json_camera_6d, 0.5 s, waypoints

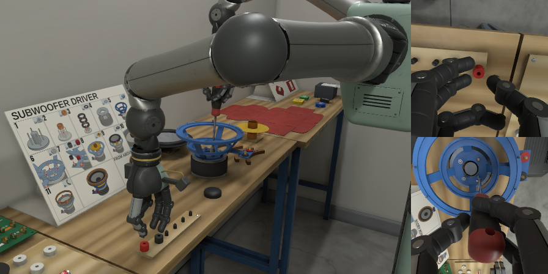R 30 -121 1204, -7 97 23, 91 16 -39, 29, tips 0 -20 144, 23 0 141, 0 27 146, -23 3 143. L -122 189 855, -2 95 31, -48 27 -84, 18, tips 0 18 145, 23 -15 147, 0 -17 146, -23 20 108. Base. Camera 1380, 3 -95 -32
{"right": {"position": [0.030, -0.121, 1.204], "rotation": [0.414, -0.183, 0.892, 0.907, 0.163, -0.388], "gripper": 0.029, "thumb": [0.000, -0.020, 0.144], "index": [0.023, 0.000, 0.141], "middle": [0.000, 0.027, 0.146], "ring": [-0.023, 0.003, 0.143]}, "left": {"position": [-0.122, 0.189, 0.855], "rotation": [0.877, 0.169, -0.449, -0.479, 0.265, -0.837], "gripper": 0.018, "thumb": [0.000, 0.018, 0.145], "index": [0.023, -0.015, 0.147], "middle": [0.000, -0.017, 0.146], "ring": [-0.023, 0.020, 0.108]}, "base": [0.000, 0.000, 0.000]}

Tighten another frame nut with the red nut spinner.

{"right": {"position": [0.034, -0.119, 1.205], "rotation": [0.992, 0.111, 0.065, 0.025, 0.326, -0.945], "gripper": 0.014, "thumb": [0.000, -0.014, 0.143], "index": [0.023, 0.005, 0.144], "middle": [0.000, 0.019, 0.145], "ring": [-0.024, 0.002, 0.142]}, "left": {"position": [-0.123, 0.189, 0.855], "rotation": [0.877, 0.169, -0.449, -0.479, 0.264, -0.837], "gripper": 0.018, "thumb": [0.000, 0.018, 0.145], "index": [0.023, -0.014, 0.147], "middle": [0.000, -0.018, 0.146], "ring": [-0.023, 0.020, 0.108]}, "base": [0.000, 0.000, 0.000]}
